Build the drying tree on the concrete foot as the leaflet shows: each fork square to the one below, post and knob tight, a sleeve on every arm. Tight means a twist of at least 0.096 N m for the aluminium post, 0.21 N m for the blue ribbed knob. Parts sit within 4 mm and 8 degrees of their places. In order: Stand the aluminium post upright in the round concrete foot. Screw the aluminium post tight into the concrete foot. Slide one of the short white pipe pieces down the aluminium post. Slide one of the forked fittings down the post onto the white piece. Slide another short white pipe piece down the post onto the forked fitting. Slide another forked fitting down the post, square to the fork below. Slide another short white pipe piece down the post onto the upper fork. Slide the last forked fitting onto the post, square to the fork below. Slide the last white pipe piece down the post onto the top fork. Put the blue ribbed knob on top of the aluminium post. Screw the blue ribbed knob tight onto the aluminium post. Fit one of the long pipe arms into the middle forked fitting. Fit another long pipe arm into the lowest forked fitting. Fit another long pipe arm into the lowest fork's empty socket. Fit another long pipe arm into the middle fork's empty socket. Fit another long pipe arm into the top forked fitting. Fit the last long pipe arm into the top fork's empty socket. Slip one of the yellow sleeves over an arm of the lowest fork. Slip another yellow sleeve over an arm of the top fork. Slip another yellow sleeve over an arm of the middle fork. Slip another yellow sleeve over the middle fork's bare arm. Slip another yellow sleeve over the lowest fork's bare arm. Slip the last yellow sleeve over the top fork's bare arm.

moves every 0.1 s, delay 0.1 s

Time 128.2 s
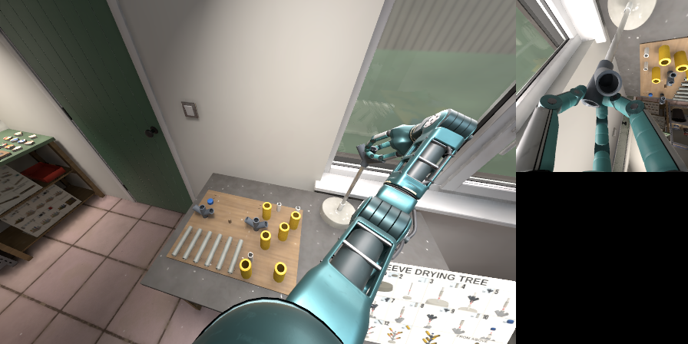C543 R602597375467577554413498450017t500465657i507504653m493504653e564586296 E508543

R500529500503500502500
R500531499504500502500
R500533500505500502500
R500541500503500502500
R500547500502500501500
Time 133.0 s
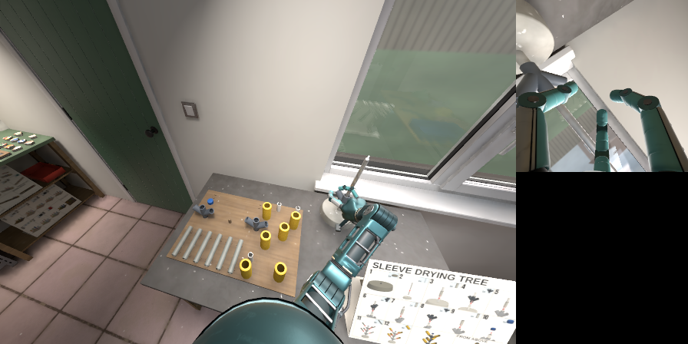C543 R581643367489527596476406524048t500450653i520511653m480512653e538637274 E508543

R486507506500512519500
R496503501500504507500
hold
hold
hold
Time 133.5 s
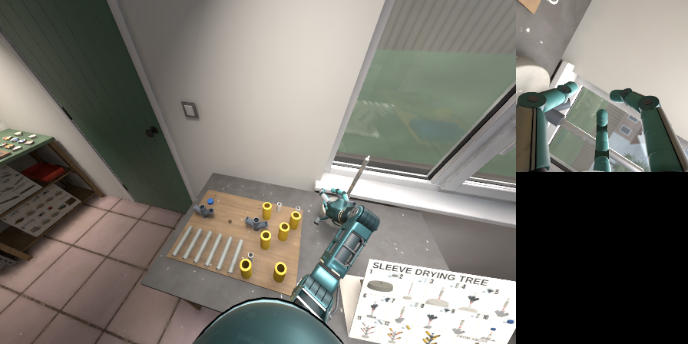C543 R577646369498525597503403525048t500450653i520511653m480512653e535639274 E508543

hold
R486505506498509513500
R473510511495519527500
R466512512493523531500
R465511512492524530500
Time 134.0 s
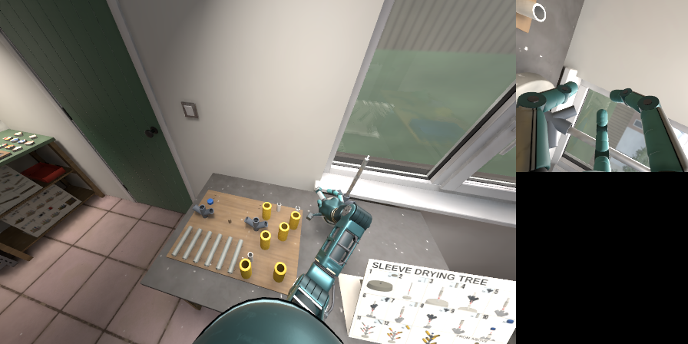C543 R569649372508531595532409526048t500450653i520511653m480512653e530641275 E508543

R464509513491525529500
R464507513490526529500
R464506513490527528500
R464506512490527528500
R466509510491527528500
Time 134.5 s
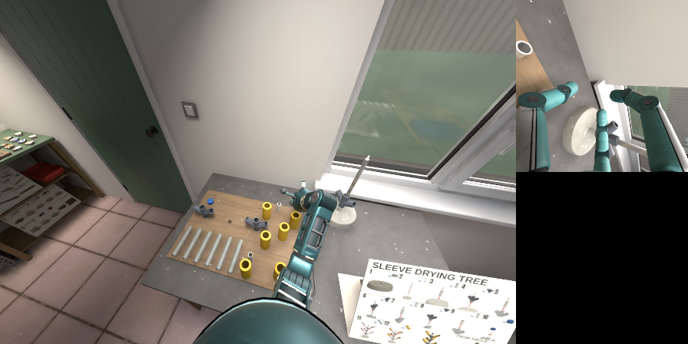C543 R550654378528557577583445509048t500450653i520511653m480512653e522639283 E508543

R469512508491527527500
R472517504490528526500
R476523500489528526500
R480528496489526523500
R484529494489524519500
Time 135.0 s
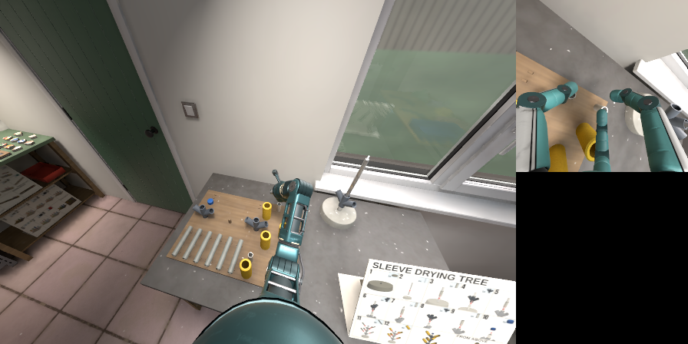C543 R535664380527584548594489467048t500450653i520511653m480512653e517637288 E508543

R489523494491518513500
R495515495495511508500
R498507497498505504500
R499503499
R500500500500500500500
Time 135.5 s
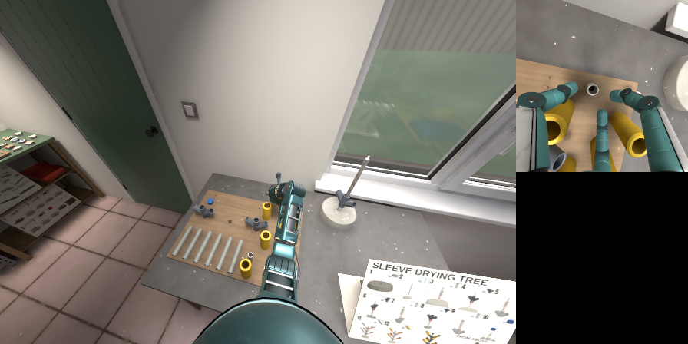C543 R530674377520593532584500445048t500450653i520511653m480512653e516637288 E508543

hold
hold
R500505501
R500512503
R501519504
R501522505500501500500
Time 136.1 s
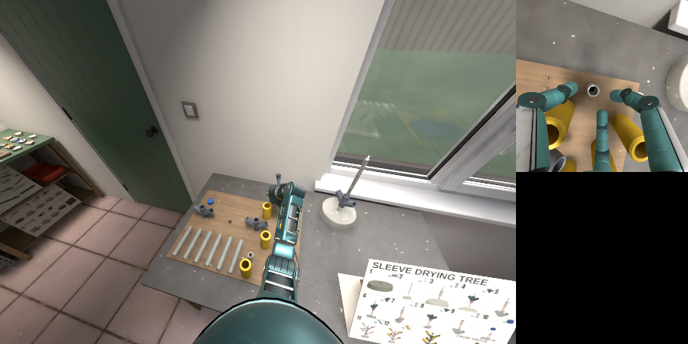C543 R530677378520593532584500446048t500450653i520511653m480512653e516637288 E508543

R501519504
R501513503500500500500
R501507501
R500503500
hold
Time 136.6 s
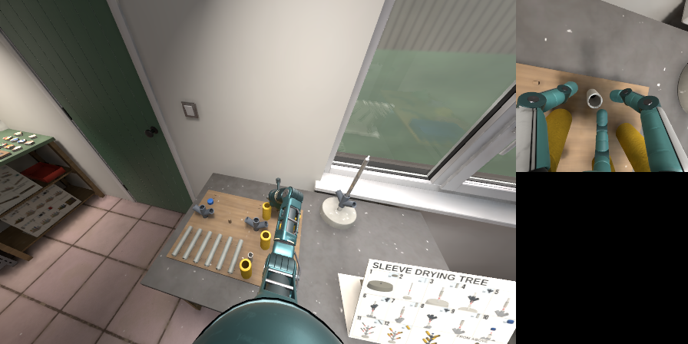C543 R531685380521593531584500445048t500450653i520511653m480512653e516637289 E508543

R500500500
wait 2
Rt500511501i496497501m504497501
Rt500505503
Rt500505503i496497501m504497501
Rt500505503i495497500m505497500
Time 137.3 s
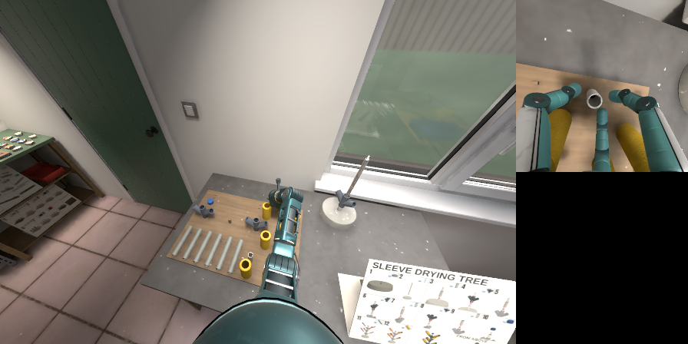C543 R531685380521593531584500445039t500456655i517510654m483510654e516637289 E508543

Rt500507502i494497499m506497499
Rt500509501i493496498m507496498
Rt500511500i493496498m507496498
Rt500512499m506497498
Rt500512499i497498499
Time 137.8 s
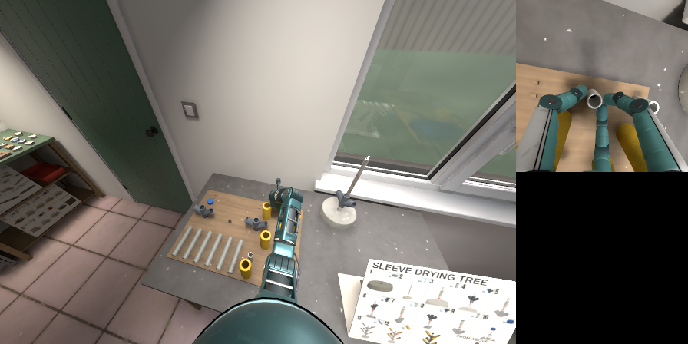C543 R531685380521593531584500445017t500469657i508505652m492505652e516637289 E508543

Rt500513497i497498498m504498498
Rt500514496i495497497m506497497
Ri493496496m508495496
R500499500i492495496
R500496500m509495495
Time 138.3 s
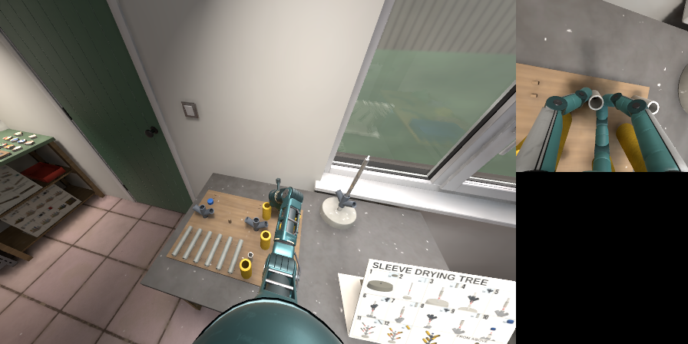C543 R531685380521593531584500445013t500473657i507504652m492505652e516637289 E508543

R501490500m509495494
R504481502499502500500
R510472505498504500500
R520463508496507500500
R530458509494511500500
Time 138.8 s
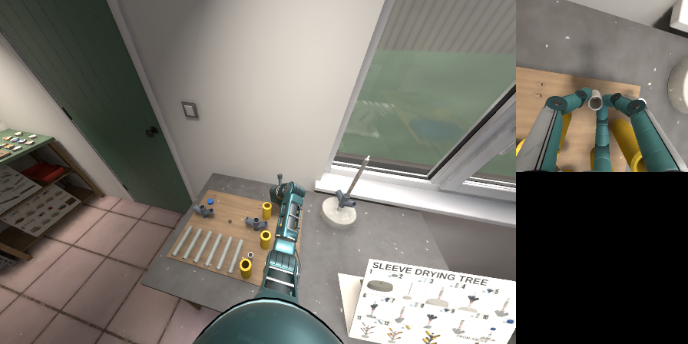C543 R534675381522593529581499442013t500473657i507504652m492504652e518633294 E508543

R538455509493514500500
R541453508492516500500
R540450508493517501500
R538447508495517501500
R535446506496516501500
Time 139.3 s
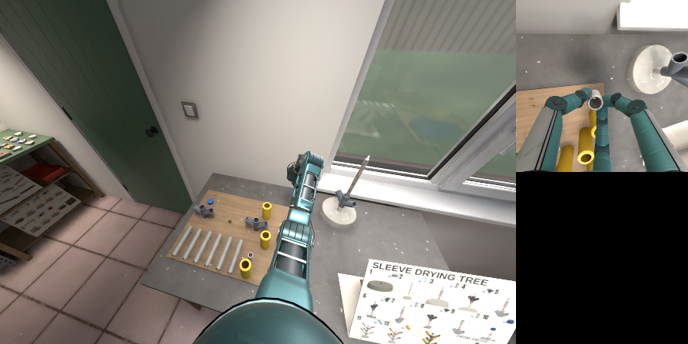C543 R555649385526596509561491422013t500473657i507504652m492504652e529611309 E508543

R534445504498516500500
R536448500499516500500
R539450496500516501500
R542450492502516501500
R541450491504516501500
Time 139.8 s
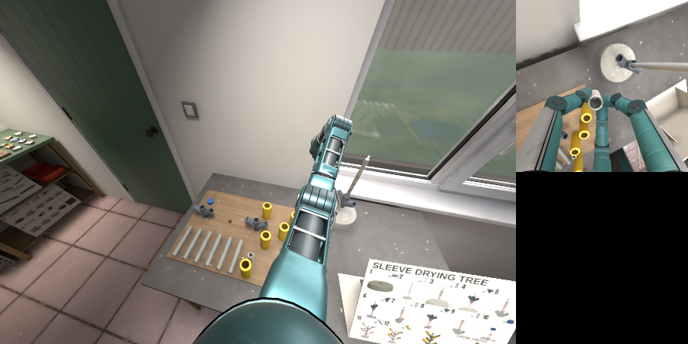C543 R575620385525597498535489407013t500473657i507504652m492504652e541585314 E508543

R537448493506515501500
R532446495508514501500
R531450493508513501500
R532457489506513500500
R531472484503512499500
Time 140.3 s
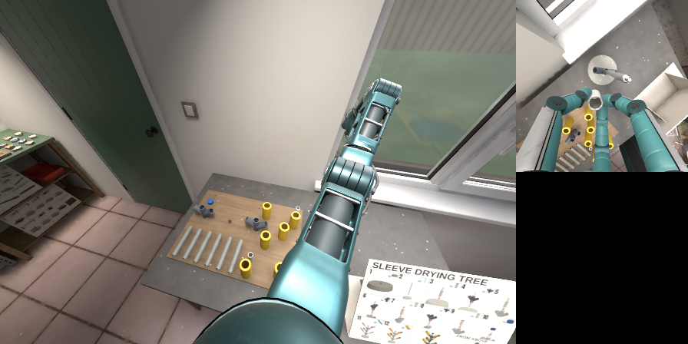C543 R595593381523597503508502400013t500473657i507504652m492504652e550562311 E508543

R528486482501510499500
R519497488500506499500
R510501494499503499500
R503503497
hold
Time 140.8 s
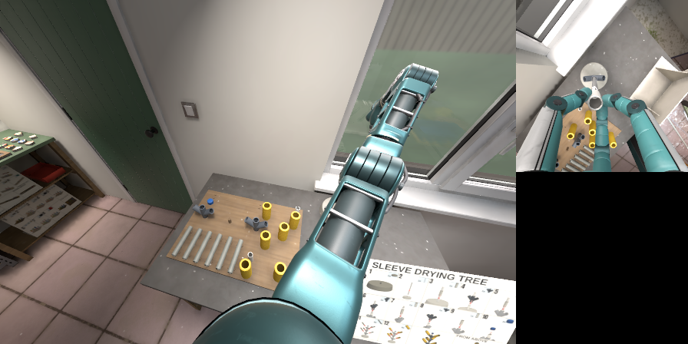C543 R605588374524597501495503400013t500473657i507504652m492504652e554559308 E508543

R499500500
hold
hold
R499502501501500498500
R498505502501500495500
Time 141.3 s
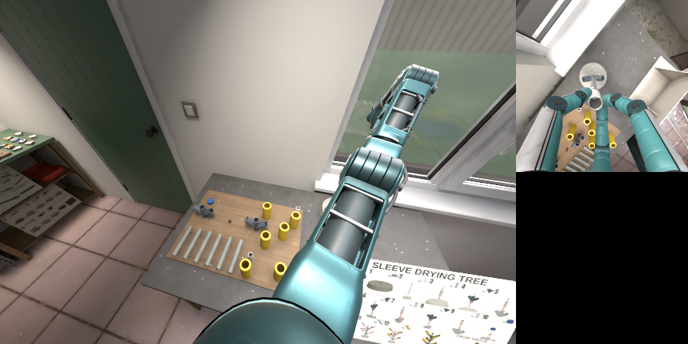C543 R606588374526597502495503400013t500473657i507504652m492504652e554561308 E508543

R498507501501500496500
R499507500
R500510500
R501515500
R500520500
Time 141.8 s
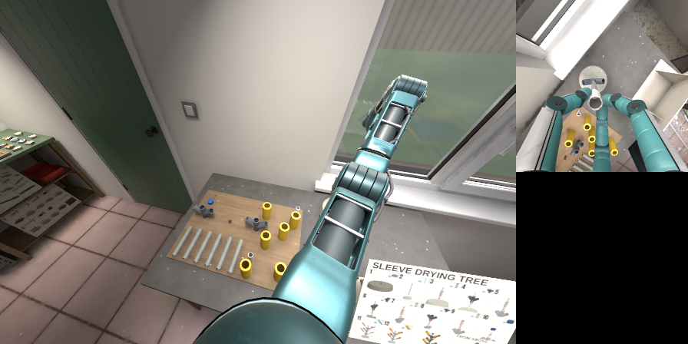C543 R605593375529596503495504400013t500473657i507504652m492504652e553571309 E508543

R500524500
R500528500
R499530500500500497500
R499529501499500489500
R498527502499501481500
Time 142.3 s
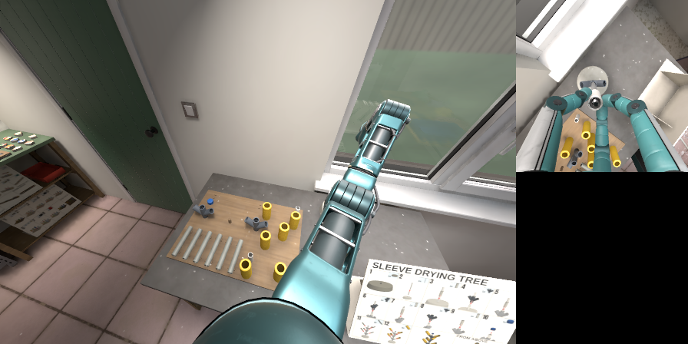C543 R605608375536593502495504400013t500473657i507504652m492504652e550587308 E508543

R496525501498502472500
R495525501498502466500
R496530501498501470500i498499498
R497537500499501478500i497498497
R499546500500500488500i496497497
